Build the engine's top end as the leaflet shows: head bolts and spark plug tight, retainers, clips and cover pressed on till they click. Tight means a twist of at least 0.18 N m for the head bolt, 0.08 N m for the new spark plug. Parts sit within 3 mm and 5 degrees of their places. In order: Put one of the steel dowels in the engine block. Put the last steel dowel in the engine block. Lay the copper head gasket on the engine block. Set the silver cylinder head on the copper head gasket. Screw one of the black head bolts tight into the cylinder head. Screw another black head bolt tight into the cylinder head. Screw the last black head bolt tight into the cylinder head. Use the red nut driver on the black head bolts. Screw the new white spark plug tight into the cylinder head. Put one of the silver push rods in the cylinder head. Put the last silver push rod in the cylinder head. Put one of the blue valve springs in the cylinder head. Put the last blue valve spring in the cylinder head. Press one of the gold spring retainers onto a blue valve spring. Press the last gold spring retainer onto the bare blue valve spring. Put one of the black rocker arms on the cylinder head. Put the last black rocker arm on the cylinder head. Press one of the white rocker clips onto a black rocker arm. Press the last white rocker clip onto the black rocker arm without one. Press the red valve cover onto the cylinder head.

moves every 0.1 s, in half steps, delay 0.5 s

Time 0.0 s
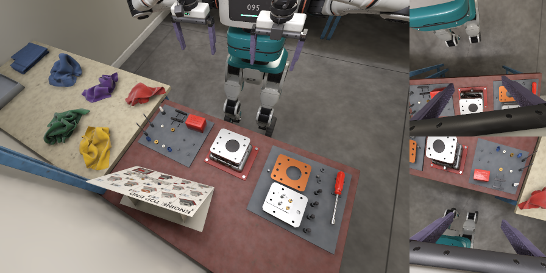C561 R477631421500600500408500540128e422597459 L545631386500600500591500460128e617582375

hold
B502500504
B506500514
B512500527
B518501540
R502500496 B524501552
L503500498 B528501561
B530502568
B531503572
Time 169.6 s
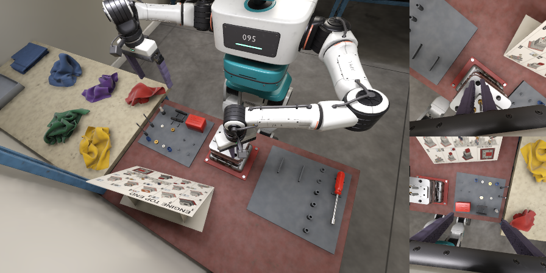C561 R435631384500600500413500549128e410595448 L507679321500600500413500450015e582608316

L500500500500384500500
L500500500500382500500
L500500500500382500500e498492501
L500500500500382500500
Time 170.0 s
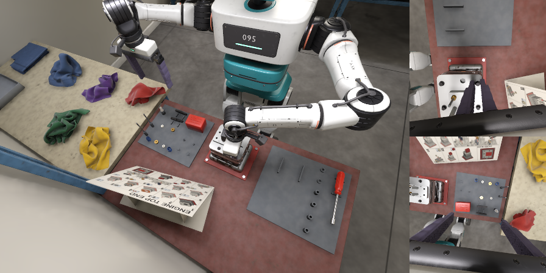C561 R435631384500600500413500549128e410595448 L507679321500600500485500401015e582606316

L500500500500382500500
L500500500500382500500e501490502
L500500500500382500500
L500500500500382500500e501488502
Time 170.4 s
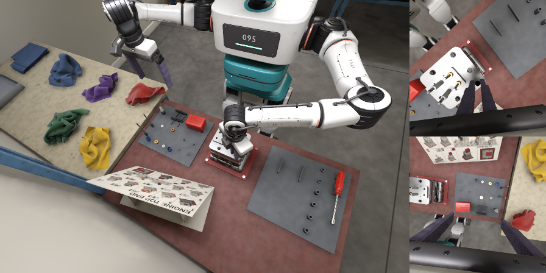C561 R435631384500600500413500549128e410595448 L507679321500600500568500426015e582604316

L500500500500382500500
L500500500500388500500
L500500500500416500500
L500500500498448501485e501492502
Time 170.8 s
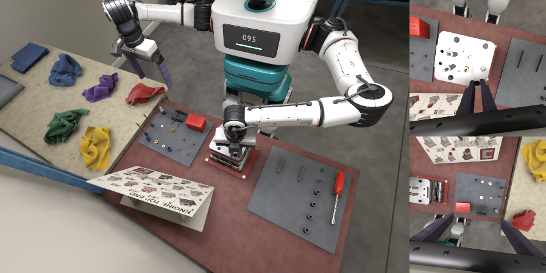C561 R435631384500600500413500549128e410595448 L507679321500600500600500507015e581603317

L500500500498476501500
hold
hold
hold
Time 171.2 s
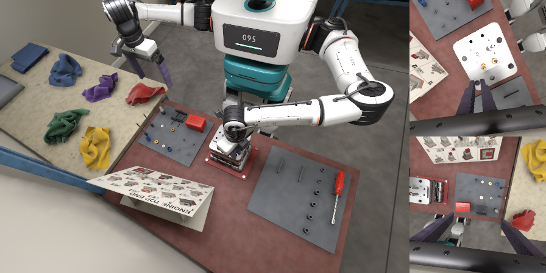C561 R435631384500600500413500549128e410595448 L507679321501600500565499576015e581601317

hold
hold
hold
L501500502502550499500
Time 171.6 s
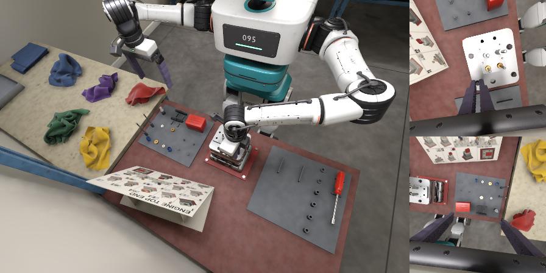C561 R435631384500600500413500549128e410595448 L507679321500600499556500583009e581600317

L501500502502600499500
L501500502500616500500e502506499
L501500502500616500500
L501500502502618499500
L501500502502618499500e502506499
L502500503502618499500
L502500503500618497500
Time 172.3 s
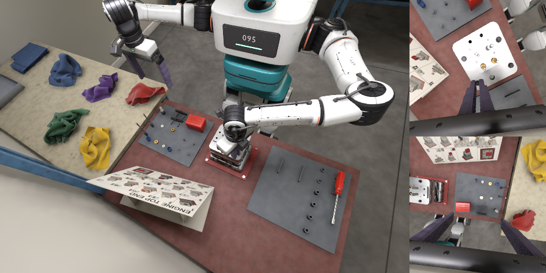C561 R435631384500600500413500549128e410595448 L507679320500600500588500547009e582602317

L504500502500618497500e497506500
L504500502500618500500
L504500502500616500500
L504500502500616497500e500502500
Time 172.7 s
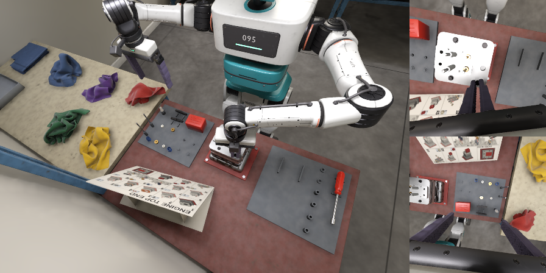C561 R435631384500600500413500549128e410595448 L507679320499600500592500460009e582604316

L506500501500618497500
L504500499499618498500
L504500499499618498500e500500500
L504500499499618498500
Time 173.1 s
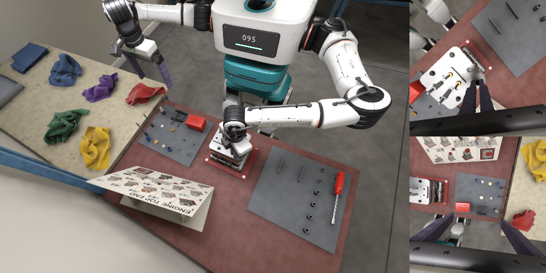C561 R435631384500600500413500549128e410595448 L507679321499600500537500407009e582605316

L504500499499618498500
L503500498500612500500
L503500498500584500500e500498500
L503500498499550498514
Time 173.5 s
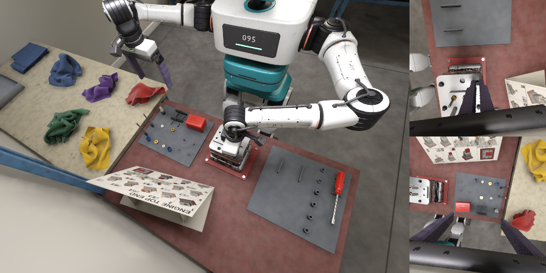C561 R435631384500600500413500549128e410595448 L507679321499600500441500419009e582607316

L503500498499524498506
hold
hold
hold
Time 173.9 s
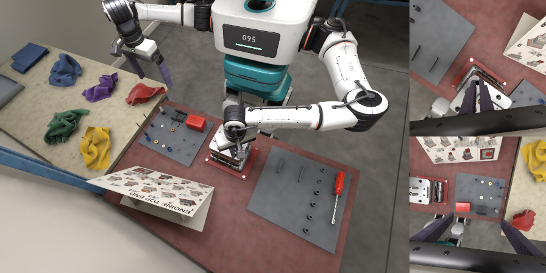C561 R435631384500600500413500549128e410595448 L507679321500600501400500491009e582608316

hold
L499500498500492500500
L500500500500450500500
L498500501500406500500
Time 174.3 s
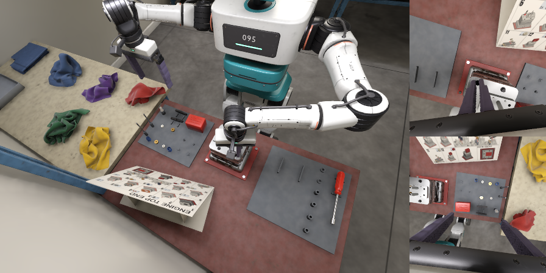C561 R435631384500600500413500549128e410595448 L507679321500600500400500508014e582608316

L500500500500386500500e503494500
L500500500500382500500
L500500500500382500500
L500500500500382500500e498490501
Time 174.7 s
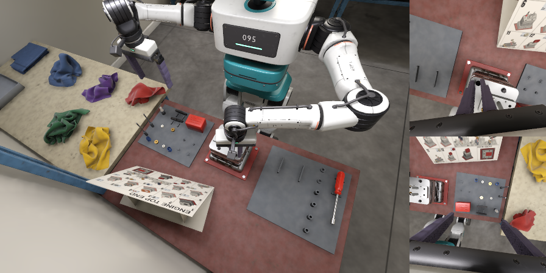C561 R435631384500600500413500549128e410595448 L507679321500600500400500500015e582608316

L500500500500382500500
L498498501500382500500
L500500500500382500500
L500500500500382500500e498490501
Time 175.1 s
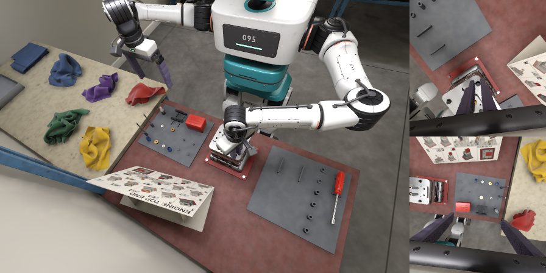C561 R435631384500600500413500549128e410595448 L507679321500600500435500424015e582607316

L500500500500382500500
L500500500500384500500
L500500500500384500500e498492501
L500500500501382502500
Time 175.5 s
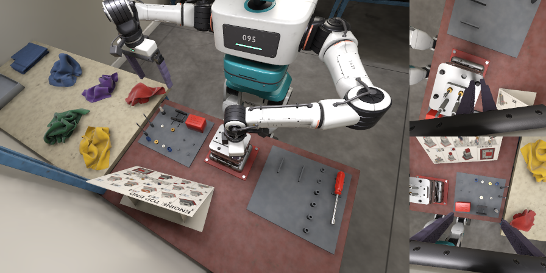C561 R435631384500600500413500549128e410595448 L507679321500600500507500400015e582606316

L500500500501382502500
L501500502500382500500e501490502
L500500500500382500500
L500500500500388500500e497486502
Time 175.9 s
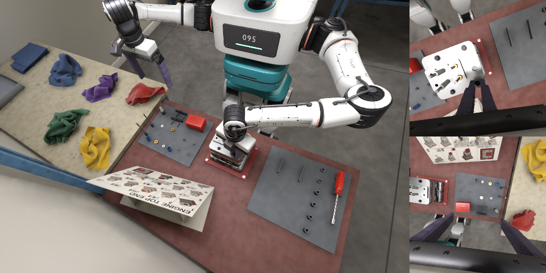C561 R435631384500600500413500549128e410595448 L507679321500600500588500453015e582604317

L500500500500416500500
L500498500500448500485
L500500500500476500500
hold
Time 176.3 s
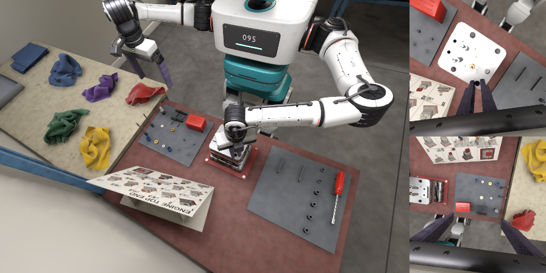C561 R435631384500600500413500549128e410595448 L507679321500600500596500529015e582603317

hold
hold
hold
hold
